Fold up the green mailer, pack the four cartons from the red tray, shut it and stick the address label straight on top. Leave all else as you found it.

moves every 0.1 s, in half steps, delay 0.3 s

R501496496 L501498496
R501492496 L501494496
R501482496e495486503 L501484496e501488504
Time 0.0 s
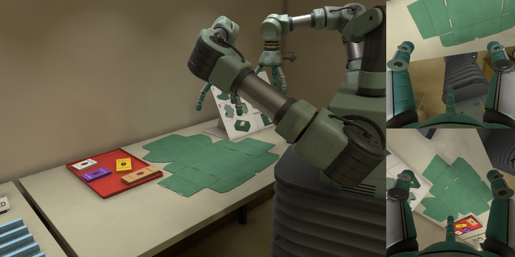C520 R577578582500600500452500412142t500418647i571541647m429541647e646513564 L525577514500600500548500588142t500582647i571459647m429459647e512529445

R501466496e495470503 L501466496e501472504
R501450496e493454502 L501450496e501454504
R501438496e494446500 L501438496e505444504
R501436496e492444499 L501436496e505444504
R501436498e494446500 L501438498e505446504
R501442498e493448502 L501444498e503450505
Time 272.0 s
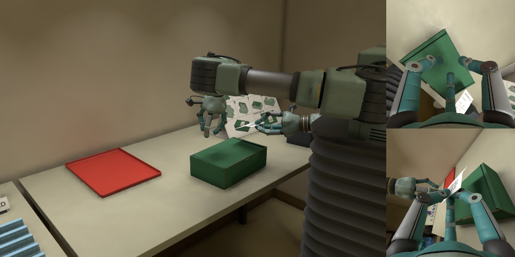C520 R558605542410516540513599492000t500491646i505503646m495503647e651596576 L513606534483597517431476569035t500526647i522487646m478487646e512541454

hold
R497498497
hold
hold
R498516504496500495500 L507510528
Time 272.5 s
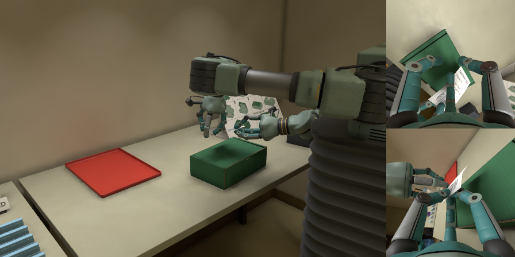C520 R540605532411520541517598490000t500491646i505503646m495503647e631601566 L513606533483597517431476569035t500526647i522487646m478487646e512540454

R495534509494500492500 L515524555
R495546509494500492500 L521534579
R499546506 L522534580
R504540499496500495500 L516522557
R508534494493500495500e503504500
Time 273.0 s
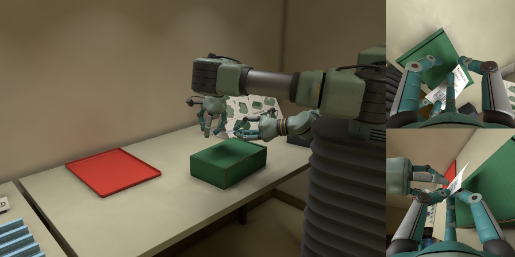C520 R539608532411522541519597488000t500491646i505503646m495503647e631601566 L514608537483597517431476569035t500526647i522487646m478487646e514542458

R510528490491500492500
R508524488490500490500
R508520491490500488500
R508518491487500487500
R508518494483500483500 L502498499
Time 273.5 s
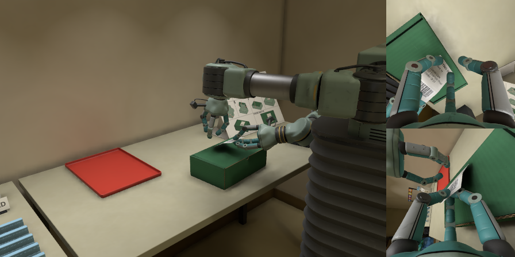C520 R540617533412528539523596484000t500491646i505503646m495503647e633602566 L516613548483597517431476569035t500526647i522487646m478487646e520547468

R506516492479500478500
R505514493477500475500
R505510493477500475500
R505506496483500483500
hold
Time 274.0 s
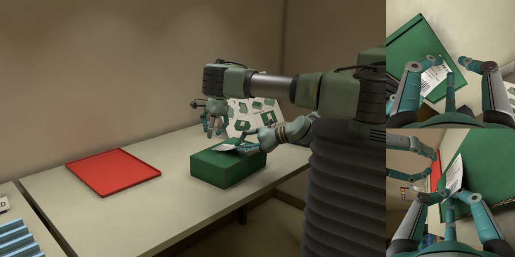C520 R541622531416541536533590473000t500491646i505503646m495503647e633603565 L516613548483597517431476569035t500526647i522487646m478487646e520547468

hold
hold
hold
Rm517491488
hold
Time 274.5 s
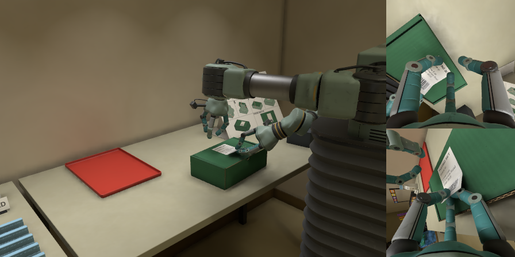C520 R542625531422554530543583464000t500491646i505503646m495503647e632601566 L516613548483597517431476569035t500526647i522487646m478487646e520547468

R503498497 L502496499
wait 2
L519510498
L533524496499500498500
L545536494
L543538496497498497500
L530538496
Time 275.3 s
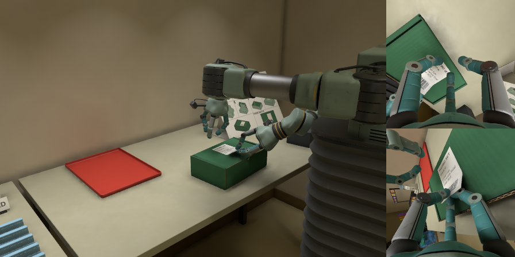C520 R542625531422554530543583464000t500491646i505503646m495503647e632601566 L517613548483597517431476568035t500526647i522487646m478487646e520547468

L516534497
L505530496
L502526496
L500522497
L500520497
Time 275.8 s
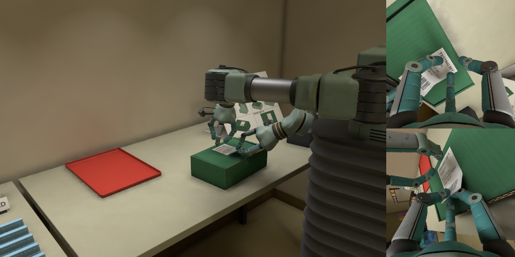C520 R542625531422554530543583464000t500491646i505503646m495503647e632601566 L524621548484597516431478568035t500526647i522487646m478487646e521551470

L500518497
L500516497i500499501m499499501
hold
Li500498502m498498502
L500504497i500497502
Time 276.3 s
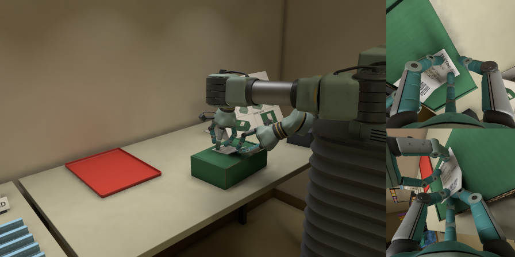C520 R542624530422554530543583464000t500491646i506503646m495503647e632601566 L524625548484597516430477568035t500526647i522488646m478488646e521554470

L500494497
L502484496
L506474492497500497500i501497502m498498502
L516472484491500492500i501498501m499499501
L525476474486500486500i500501499m501500499
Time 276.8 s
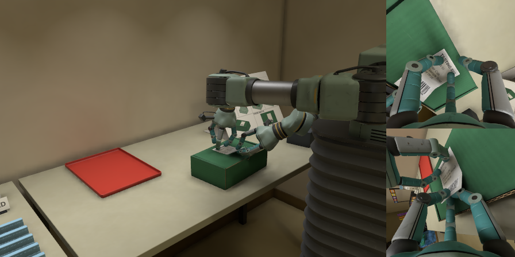C520 R542625531422554530543583464000t500491646i506503646m495503646e632601566 L524625548484598516430478568035t500526647i522488646m478488646e522554470

L531490469483502483500
L531502469483500483500m501501499
L522516477487500487500
L516524484491500492500e509512511
L508528491
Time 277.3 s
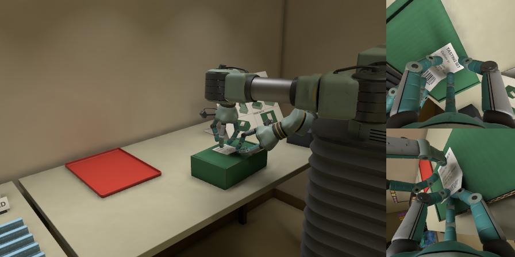C520 R542624531422554530543583464000t500491646i505503646m495503646e632601566 L528621544491599509429487570036t500526647i522487647m477487647e521551470

L503526495
L500518497
L500514497
hold
hold
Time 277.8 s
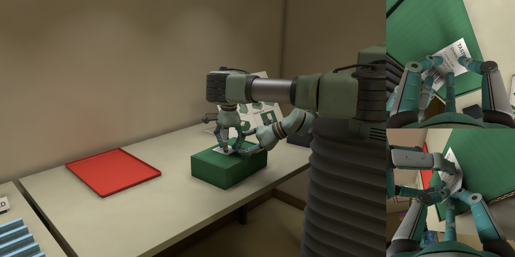C520 R542624531422554530543583464000t500492646i505503646m495503646e632600566 L531625541497600503429496570036t500526647i522487646m478487646e522552471

R502494499t500507497i492496496m509495495 L500516497m499500501
R502492499t500500501i499500500m501500500 L500518497t500501500
R502490499t500499500i501501500m499501500 L500520497i501501501
Rt500497499i502501499m498501499 Lm499501501
R502492499t500496499i503501499m497501499
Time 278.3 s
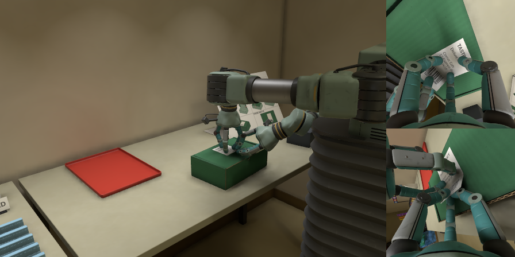C520 R542625531422554530543583464000t500491647i506504646m494503647e632600566 L531626541497600503429496570036t500525646i522487646m478487646e522553471

R502492499t500492499i507503499m491504499
R503490500t500494500i509504500m490505500 L499520496500500500500i501501502m498501502
R503490500i509503500m493504500 Li501500501m499501501
R509492498i509502500m498502500 Lt500496499i496503499m504503499
R515494493i509501500 Lt500494498i493504497m507504497
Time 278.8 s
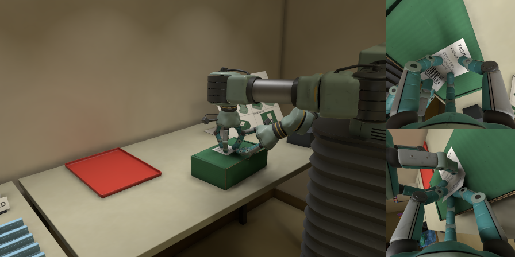C520 R542624530422554530543583464012t500484646i510508646m488507646e632600566 L531626541497600503429496570036t500526646i522487646m478487646e522553471

R520496489i508500501m501500500 Li493504498
R523496484i507499501 L502516496
R526496478i505498501 Lt500501501i500501501m501501501
R531496472 Lt500503502i503500502m498500502
R533498468i497499500 Lt500504502i504499502m497499502
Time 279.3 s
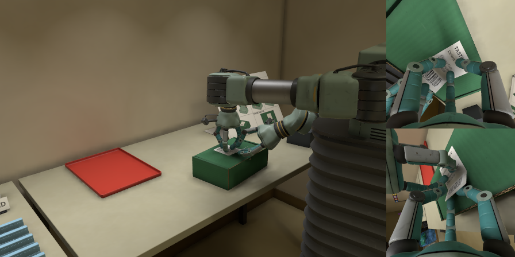C520 R543623529421554530543583464022t500482646i517511646m484510646e632601566 L531626542497600503429496570022t500519643i516490643m484490643e522553471

R534500466i495500500 Lt500505502m496498502
R534508466 Lt500505503i505498503m495497503
R533516468500498500500 Li506498503
R525532474e512520493 Lt500506503
R516542484e512512498 Li506497503m494497503
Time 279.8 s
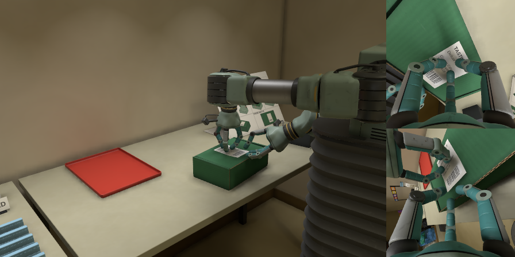C520 R549623524422554530543583464022t500482646i518509647m485509646e634606562 L531626541497600503429496570020t500519643i515490643m485491643e522553471

R506554495e511506504
R502554499
R500540500
hold
Li506497503
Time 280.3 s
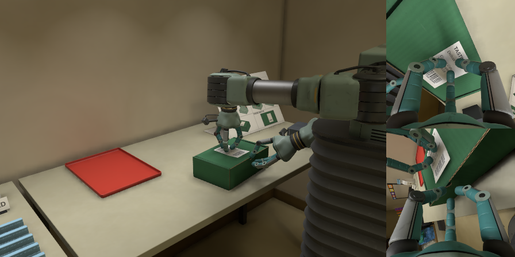C520 R554631519421554530543583464020t500482646i516509646m485509646e636610560 L531626541497600503429496570021t500519644i515490643m484491644e522554471

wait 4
R497498500
hold
hold
hold
Re488484510
Rt500499501e467460522
Re447438533
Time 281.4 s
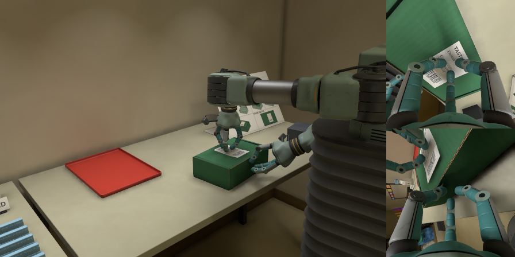C520 R554635519421554530543583464020t500483646i516509646m485509646e638611560 L531626542497600503429496570021t500519644i515490644m484491644e522554471

Re436424535
Re431418529
Re428416523
Re425412516
Rt500498500e423412507
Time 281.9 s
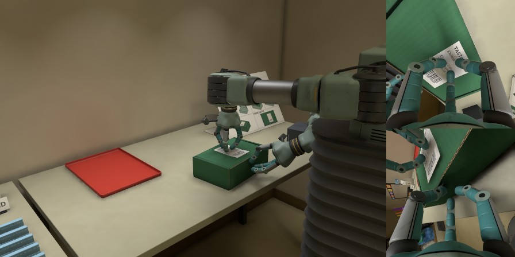C520 R554635519421554529543583464020t500483647i516509646m485509646e631603564 L531626542497600503429496570021t500519644i515490644m484491644e522554471

Re423410498
Re423408491
Rt500498501e421408480
Re420408470
R501498504500498500500e442424478
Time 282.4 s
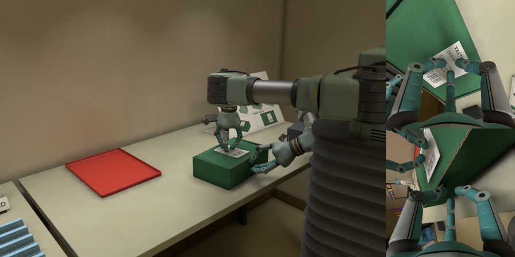C520 R554635519421554529543583464020t500482646i516509646m485509646e615585567 L531626542497600503429496570021t500519644i515490644m484491644e522554471

R505498512500494500500e476444499
R506498513500492500500e502470512 L506512492497498500500
L514512486496496498500
Rt500496502 L522514479495494497500
L526514476495494494500
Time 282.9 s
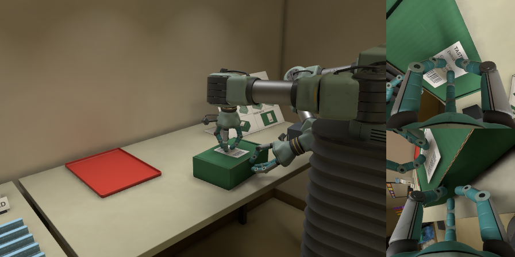C520 R554635520420554528544583465019t500483646i516509646m485509646e602568563 L531626541497600504429496570021t500519644i515491644m484491644e522554471

Rt500495502 L530516473
L531518472495496494500
Rt500494502 L531518472t500495499i499500499m502500499
L531518472t500494499i497501499m503501499
L531518472t500493499i496502499m504502499
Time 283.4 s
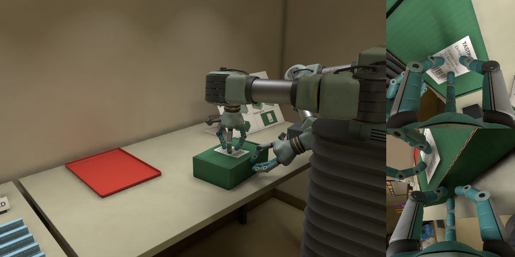C520 R555635520420554526545583466019t500484646i516509646m485509646e602567564 L534626538498600502426497568034t500528646i520489646m479489646e521552470

Rt500494503 L531516472t500492498i495503498m505503498
Rt500493503 L531516472t500500501i505498501m496498501
L530514470i506497502m494497502
L528514471
Rt500493503 L530516470t500499501
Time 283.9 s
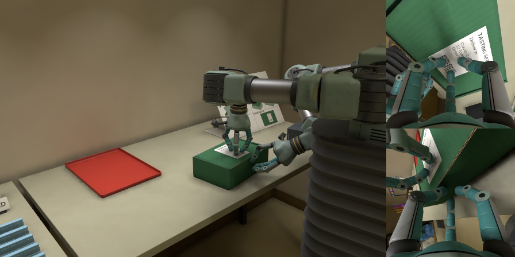C520 R555635520420554526545583466019t500484646i516509646m485509646e602567564 L539626534498600502426497567026t500524645i517490645m483490645e520552468

Rt500492503 L524516475
L519516482t500496500
R505492496 L511508488t500494500
R515482487 L508496491t500493499
R529470489499502498500t500492502 L508474491t500491499
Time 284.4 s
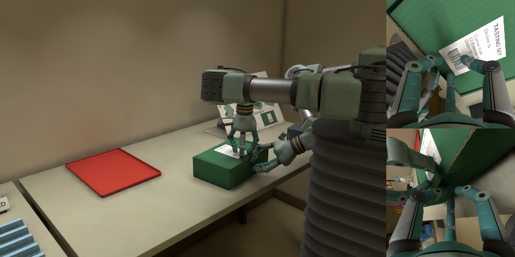C520 R555635520420554526545583466020t500483646i516509646m485509646e602567564 L544626530498600503426497567039t500531647i522488646m478487647e518550466

R541462500496506495500 L506450492t500490498
R548460517498518491500t500503499 L501434492t500497499
R547464531505530488500t500506498e527522517 L494438484500498500500t500502500
R543468540510540484500t500506498e522538505 L490446475501498502500
R541468546509544477500e510516502 L482452463504496502500t500503500
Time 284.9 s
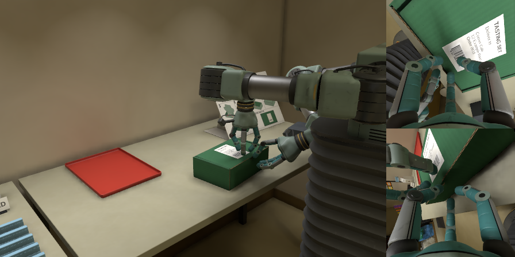C520 R560631520421556527545582464025t500475649i516509646m485509646e605568566 L545621529500600501426499567033t500523647i522488646m478487647e518548465

R547460560501546460500e499446514 L467460439507492505500
R557452572488546445500e520404543 L454466413509488505500
R564444584471536443500 L446472394511484507500
R567446587458522452500e662470602 L445474390512484505500
R565450591447506474500e726518604 L446476391512486505500
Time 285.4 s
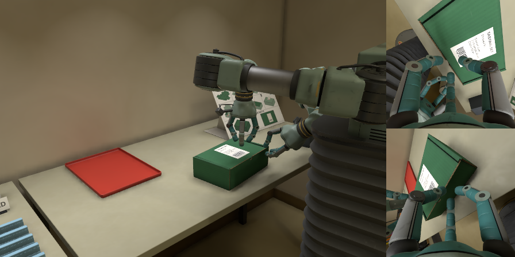C520 R570624531444567549548574453021t500482647i516509646m485509646e609571568 L541611521498600503424496564036t500526647i522488646m478487647e514539458

R565454597448496494500 L448476393512486505500
R561454602462496508500 L446476394512486505500
R560452604480502514500 L445476390512484505500
R557452601494512515500 L441478388512484505500
R556454599502518512500 L441478385512484505500
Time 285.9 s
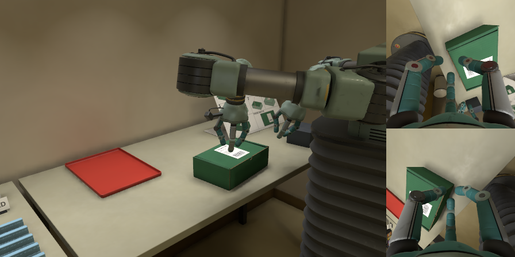C520 R584614550469591528557541428021t500482647i516509646m485509646e641562587 L529606498493599512417487555036t500526647i522488646m478487647e505535431

R555456597500520503500 L440478386512486505500
R552460592496518495500 L447478396512486505500
R537470563495512494500 L465484430
L485492466504496502500
hold
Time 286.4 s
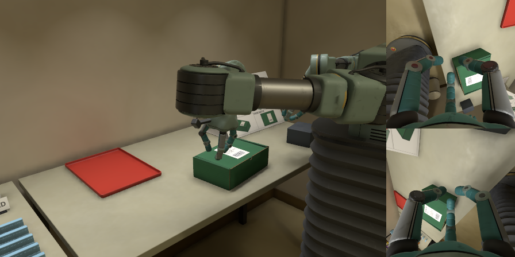C520 R596605572465590526547541421021t500482647i516509646m485509646e677559589 L516601475487597521412479543036t500526647i522488646m478487647e506537398

hold
L500498500
hold
hold
R505498496
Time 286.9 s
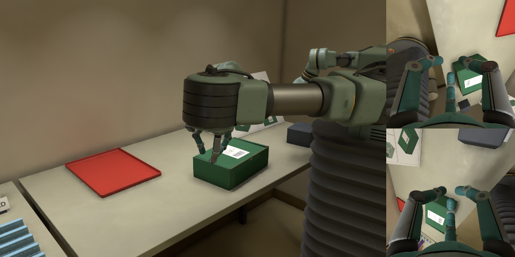C520 R599602578468591525544538419021t500482647i516509646m485509646e683555589 L512600469486596523411477540036t500526647i522488646m478487647e509539385

R505498496
hold
hold
hold
hold
